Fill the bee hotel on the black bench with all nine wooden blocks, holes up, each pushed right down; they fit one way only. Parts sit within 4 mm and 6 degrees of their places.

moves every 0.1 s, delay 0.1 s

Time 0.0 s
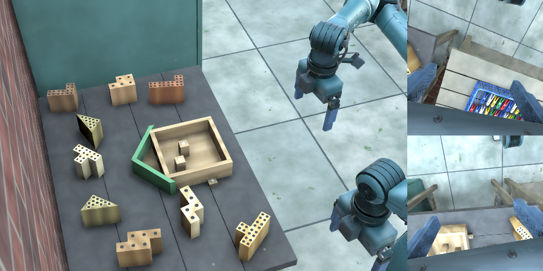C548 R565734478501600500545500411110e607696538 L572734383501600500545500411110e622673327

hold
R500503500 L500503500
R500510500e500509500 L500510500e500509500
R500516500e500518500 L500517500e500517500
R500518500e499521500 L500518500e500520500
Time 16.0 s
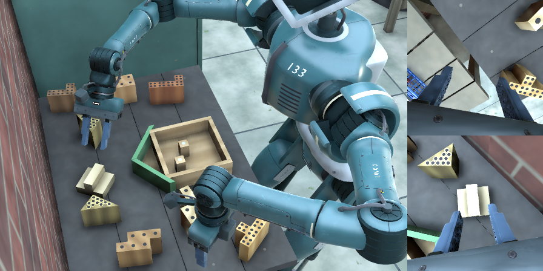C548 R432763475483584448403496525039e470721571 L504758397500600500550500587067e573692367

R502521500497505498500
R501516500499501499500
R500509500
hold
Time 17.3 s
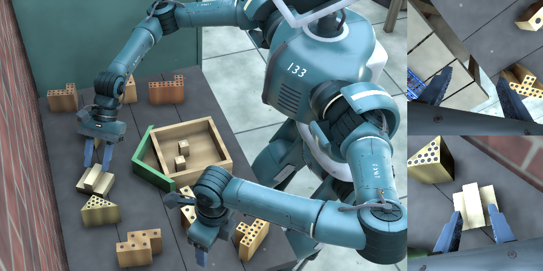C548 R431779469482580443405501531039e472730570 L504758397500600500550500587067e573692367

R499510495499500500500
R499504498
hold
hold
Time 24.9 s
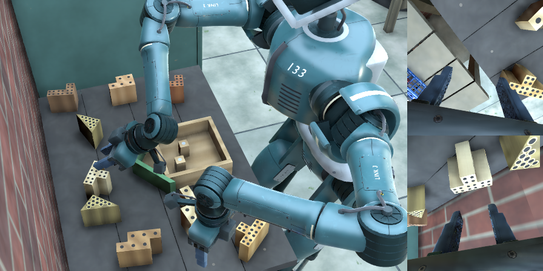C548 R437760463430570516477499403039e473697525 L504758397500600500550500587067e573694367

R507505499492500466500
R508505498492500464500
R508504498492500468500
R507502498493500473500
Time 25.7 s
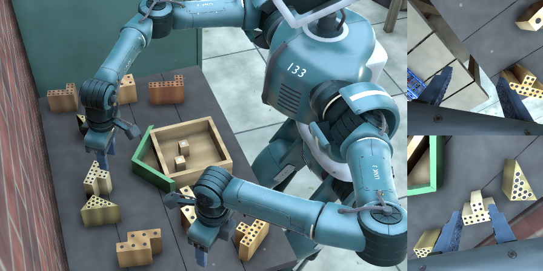C548 R442760462499600500477500403039e469705532 L504758397500600500550500587067e573694367

hold
R499501500500506501540
R498501500500514500540
R496502501500526500540
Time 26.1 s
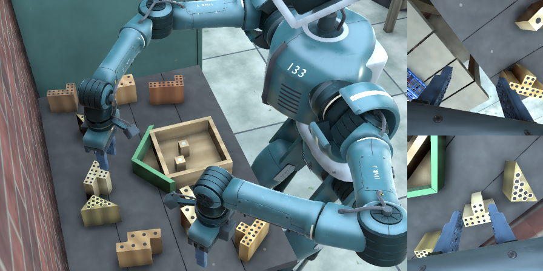C548 R442761462500600500474500403040e469705532 L504758397500600500550500587067e573694367

R495503501500536500540
R494503501500545500535
R494502501500550500500
R494502502500551500500
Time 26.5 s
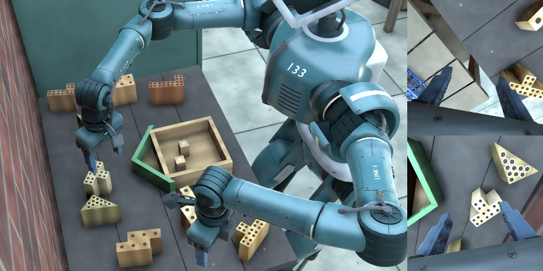C548 R440762462500600500430500428076e469705531 L504758397500600500550500587067e573694367

R494503502500551500500
R494503502500552500500
R494503501500552501500
R494503501500551501500
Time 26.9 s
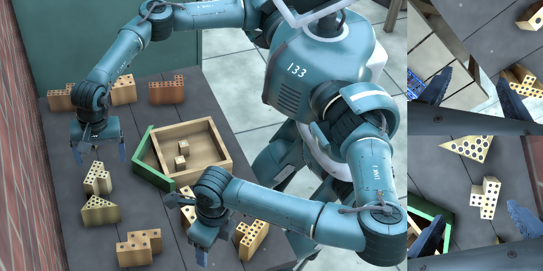C548 R438763463500600500400500496093e470706531 L504758397500600500550500587067e573694367

R494503502500552500500
R494503502499552500500
R494502501499552500500
R494502501500551500500
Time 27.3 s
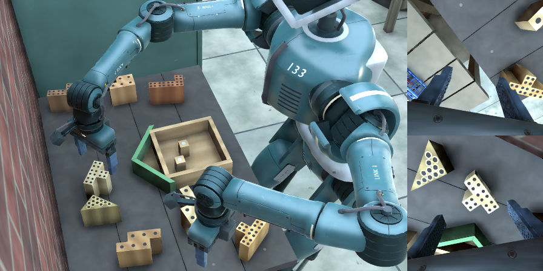C548 R435764463500600500426500567093e470706530 L504758397500600500550500587067e573694367

R494503501500551500500
R494503502500547500500
R495503502500542500500
R497502501500531500500
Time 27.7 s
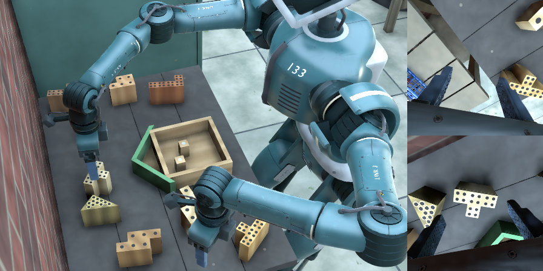C548 R432765464500600500490500600093e470706529 L504758397500600500550500587067e573694367

R498501500500519500500
R499500500500509500500
hold
hold
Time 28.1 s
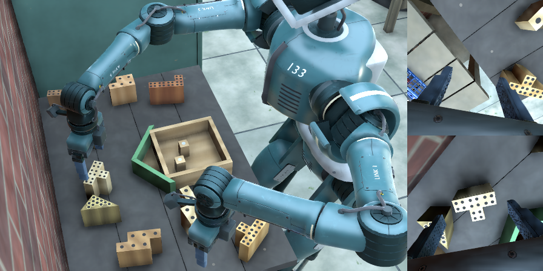C548 R431766464500600500523500597093e470707528 L504758397500600500550500587067e573694367

R500505500
R501511499
R501518499
R500522499
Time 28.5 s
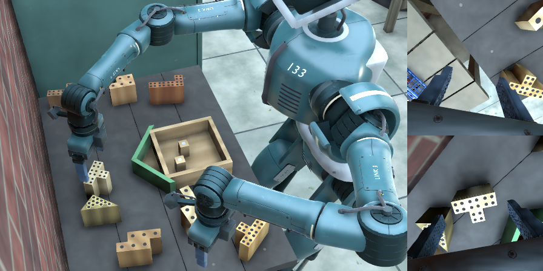C548 R432768464500600500523500597093e470708528 L504758397500600500550500587067e573694367

R500522500
R500519500
R500514500
R500509500
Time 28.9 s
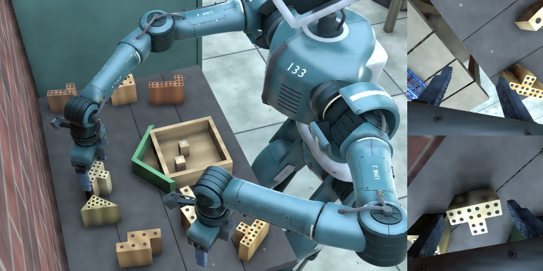C548 R432777464500600500523500597093e470712527 L504758397500600500550500587067e573694367

R500504500
hold
hold
R500500500500500500460
R500500499500500500460
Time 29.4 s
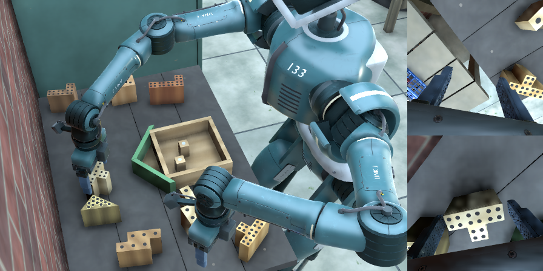C548 R432779464500600500523500597093e470714527 L504758397500600500550500587067e573694367

R500500499500500500460
R500500500500500500460
R500500500500500500490
R500500500500500500490
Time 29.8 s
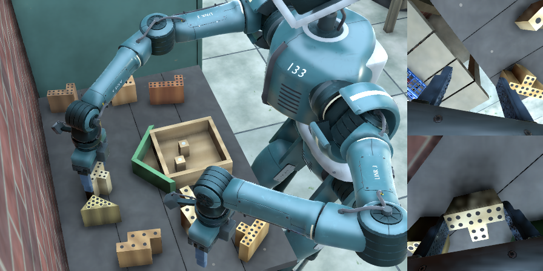C548 R432779464500600500523500597076e470714527 L504758397500600500550500587067e573694367

R500500500500500500490
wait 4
R500492500
R500482500
R500466500
R501456500500499500500
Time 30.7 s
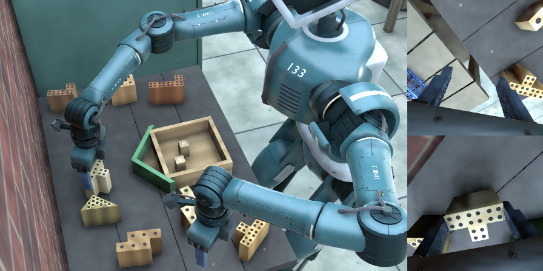C548 R432776464500600500523500597076e470712527 L504758397500600500550500587067e573694367

R504458501500496500500
R511468502500490500500
R522482504500479500500
R535493505500467500500e496489523
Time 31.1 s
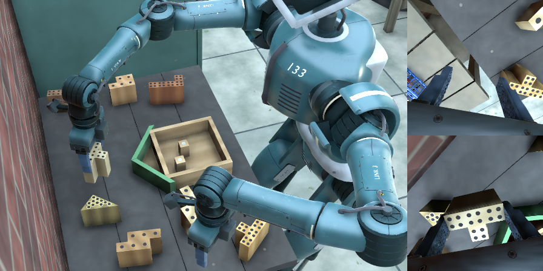C548 R434759464500600500516500599076e470703530 L504758397500600500550500587067e573694367

R546499507500457500500
R553500508501451499500
R557499509501448499500
R558500510500448499500
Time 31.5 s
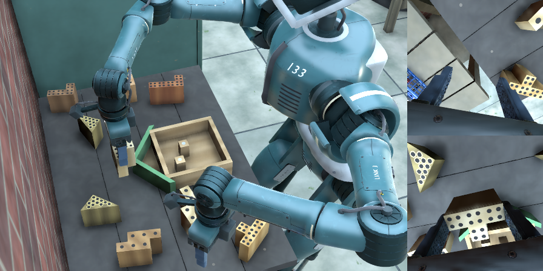C548 R452758467499600500458500591076e468700541 L504758397500600500550500587067e573693367

R560500511500448500500
R560500511501448500500
R560500511501449499500
R558501512500451499500
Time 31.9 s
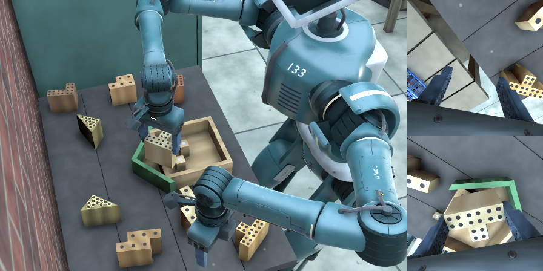C548 R477757472499600500406499535076e468699547 L504758397500600500550500587067e573693367

R550505512500458499500
R538508509500468499500
R523510505501481499500
R510509502500492500500
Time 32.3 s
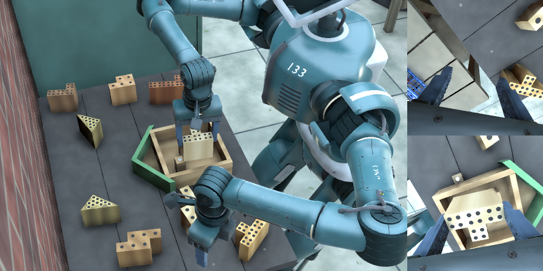C548 R498759477500600499403500475076e468701546 L504758397500600500550500587067e573693367

R503506501
R501502500
hold
hold
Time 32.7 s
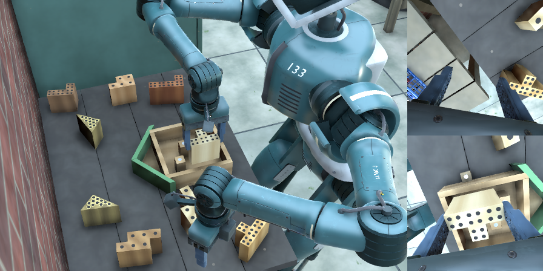C548 R501762478500600499405500468076e467702545 L504758397500600500550500587067e573693367

R499503502501500499500
R499508505
R499511504
R499512501e500502500
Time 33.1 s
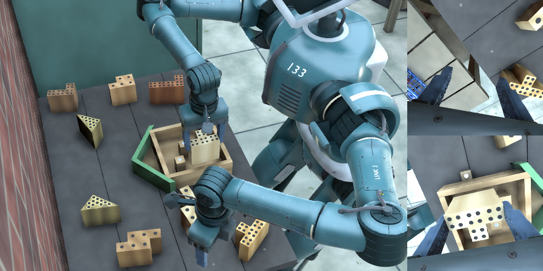C548 R501764479501600500405501468076e467703546 L504758397500600500550500587067e573693367

R499513498
R498514497
R498517497
R498518497
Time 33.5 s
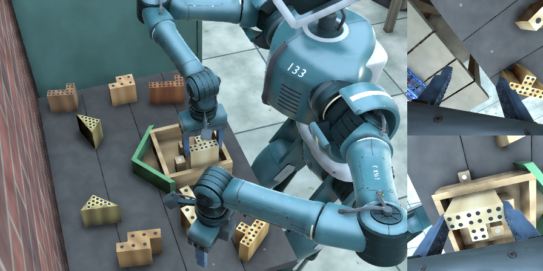C548 R500769479501600500405501468076e467705545 L504758397500600500550500587067e573694367

R498515498
R499511499
R500508500
R501506500
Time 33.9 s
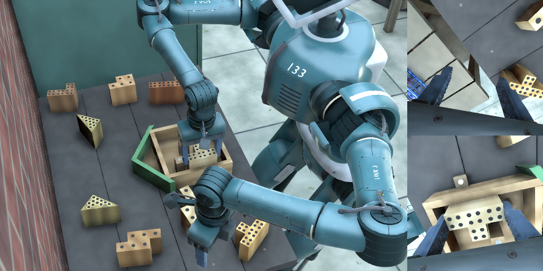C548 R499776478501600500405501468076e467709545 L504758397500600500550500587067e573694367

R500503500
hold
hold
R500503500500500500510
R500503500500500500507
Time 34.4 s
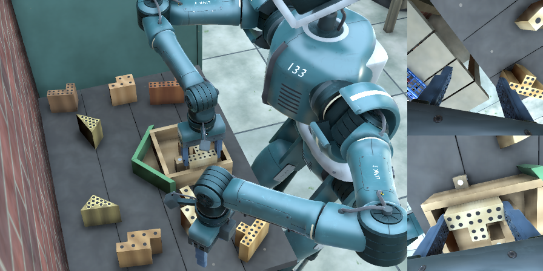C548 R499777478501600500405501468076e467710545 L504758397500600500550500587067e573694367

hold
hold
hold
hold
R500492500 L497502506500502500500
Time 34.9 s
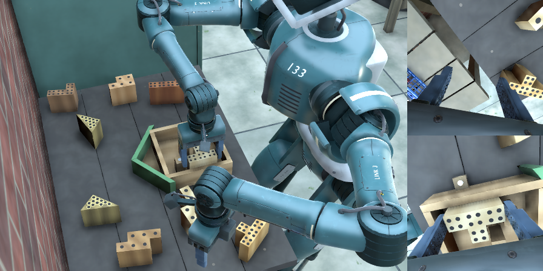C548 R499778478501600500405501468083e467710544 L504758397500600500550500587067e573694367

R499483500500501500500 L492504515500506500500
R493475501500503500500 L486507529500511500500
R484472503500506500500 L481510542500515500500
R466479507500513500500 L481512553500519500500e452488518
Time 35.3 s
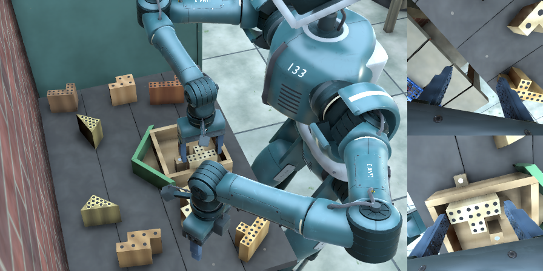C548 R499773478501600500405501469083e467707546 L502759402500600500555500584067e566692368

R449490512500520500484 L482513559501521500500
R436498521500525500500 L487513558501520500500
R430501528500528500500 L491512552500518500500
R431501534500530500500 L495509538500513500500
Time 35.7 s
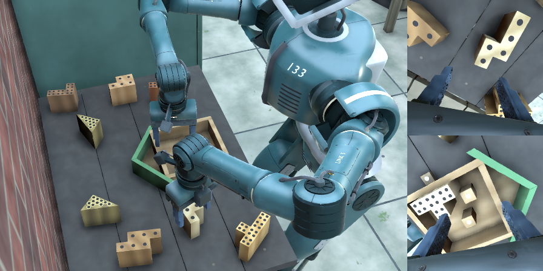C548 R482765481501600500400501491077e467704557 L494764425501600500576500565067e545689377

R433500538501530501500 L498505523501508501500
R437500541501530501500 L500502510
R441500544500529501500e506498522
R444500546500529501500 L500500500500500500500
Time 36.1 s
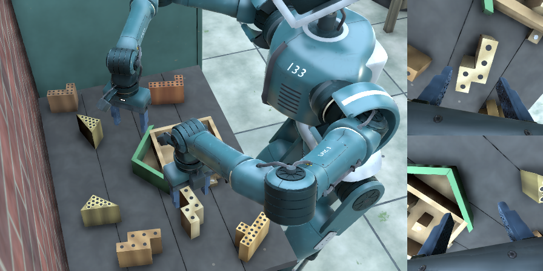C548 R450765498501600500408501540067e470706570 L492768439500600500586500551067e536689383

R447500545500530501500
R452500545500530500500
R455500544500529500500
R458500544501529501500
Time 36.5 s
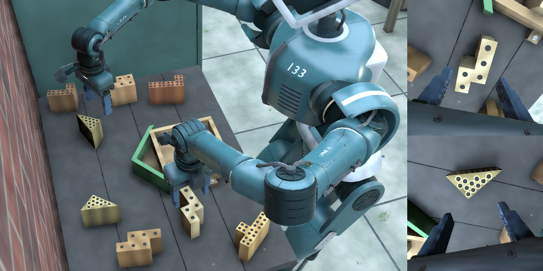C548 R427766517501600500434501575067e472706577 L492768439500600500586500551067e536689383

R460500542501529501500
R464500538500528501500
R469500533500525501500
R478500524500518501500
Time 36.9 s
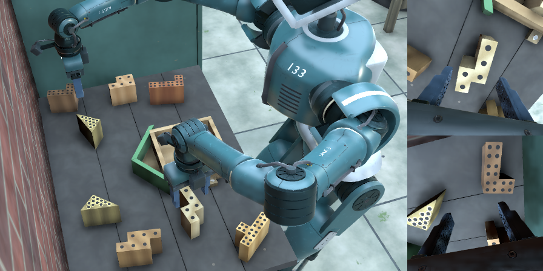C548 R411765533501600500467500594067e472707577 L492768439500600500586500551067e536689383

R487500514501511500500
R494501505
hold
R500500500500500501500
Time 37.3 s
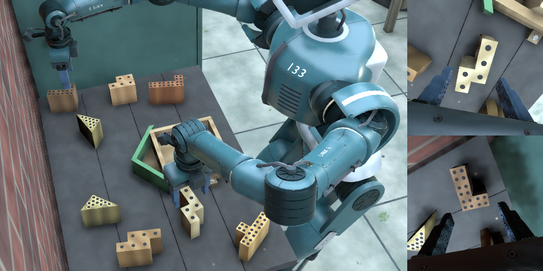C548 R402765543501600500490500600067e470708574 L492768439500600500586500551067e536689383

hold
hold
R500500499 L500502499
L501504497e501499500
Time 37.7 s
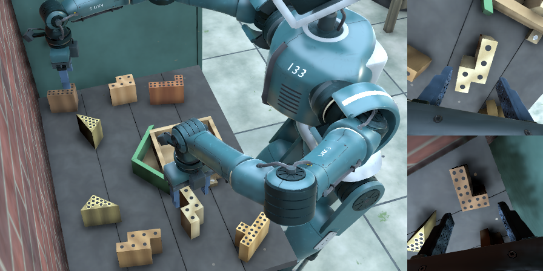C548 R402765543500600500490500600067e471708574 L492768439500600500586500551067e536689383

L501507496
L501510497500499500500
L501514498
L500516499
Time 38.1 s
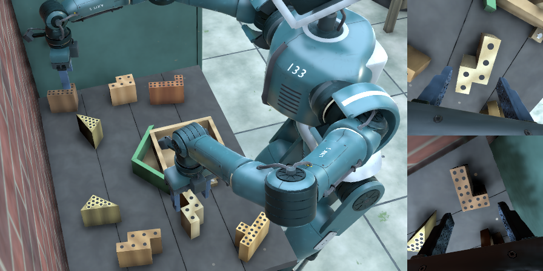C548 R402765542500600500490500600067e471708574 L492771438500600500586500551067e537690382

L500515499
L500513500
L500510500
L500507500
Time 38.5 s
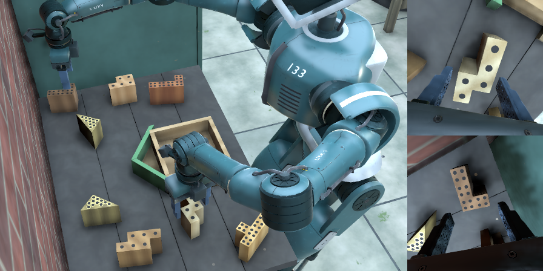C548 R402765542500600500490500600067e471708574 L492777437500600500586500552067e535693382

hold
hold
L500500500500500500460
L500500500500500500460
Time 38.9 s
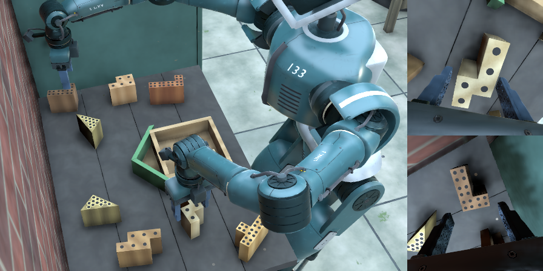C548 R402765542500600500490500600067e471708574 L492779437500600500586500552067e535694383

L500500500500500500460
L500500500500500500460
L500500500500500500490
L500500500500500500490
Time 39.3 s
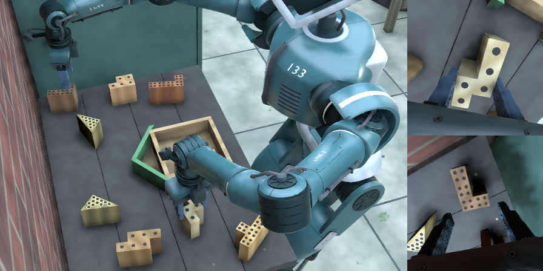C548 R402766542500600500490500600067e471708574 L492779437500600500586500552051e535694383

L500500500500500500490
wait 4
L500492500
L500482500
L500467500
L500457500e511478499
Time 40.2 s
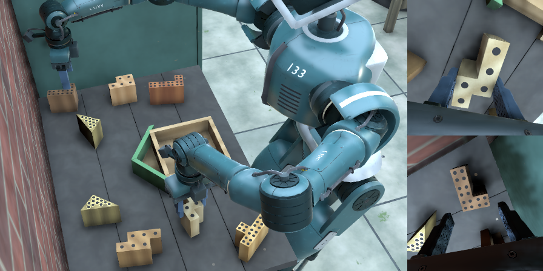C548 R402766542500600500490500600067e471708574 L492775437500600500586500552050e536693382

L499455502e509477502
L498462506500501500500e504482505
L495476517500503500500
L492488531500504500500
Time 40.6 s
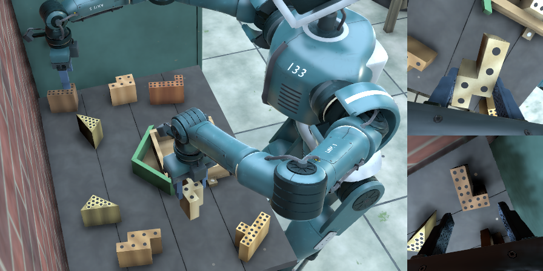C548 R403765542500600500490500600067e471708574 L492758439500600500586500551050e539684383

L492496548500506500500
L493499560500507500500
L496500564500508500500e464494548
L499500564500508500500e469495549
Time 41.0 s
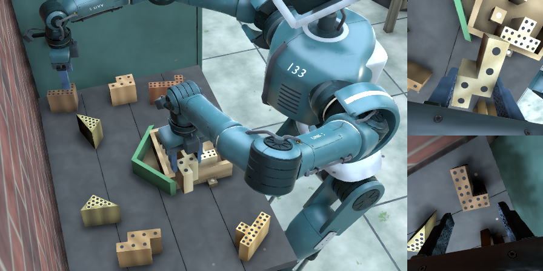C548 R402766542500600500490500600067e471708574 L488754457500600500590500544050e527682395

L503500558500507500500e475497545
L505501550501507500500e481500539
L505501535501505500500
L504501521501503500500
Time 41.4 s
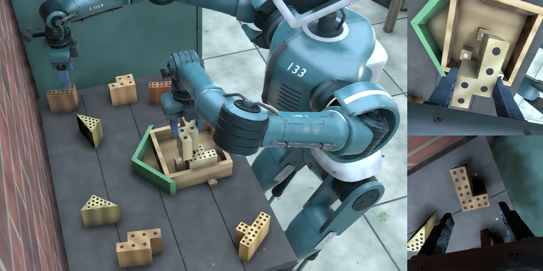C548 R402765542500600500490500600067e471708574 L489755483501600500594500534050e516680415

L502500509
hold
hold
hold
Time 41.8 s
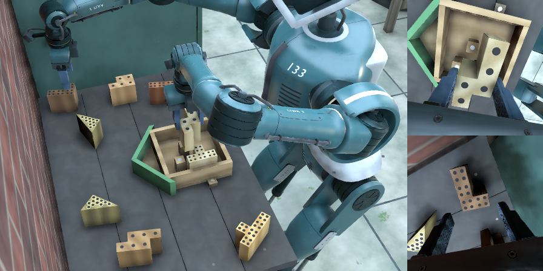C548 R402766542500600500490500600067e471708574 L490755488501600500595499531050e514681419

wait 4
L501502501
L501505502
L501506502
L500506501
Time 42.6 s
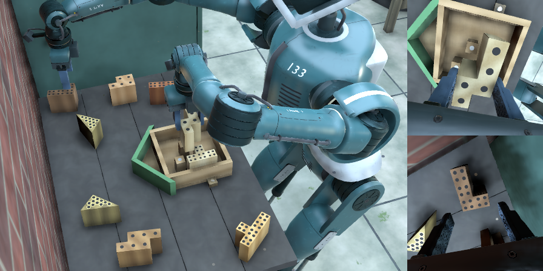C548 R402765542500600500490500600067e471708574 L490756489501600500595499531050e514681419

L500505500
L500505500500500501500
L500505500
L500504500
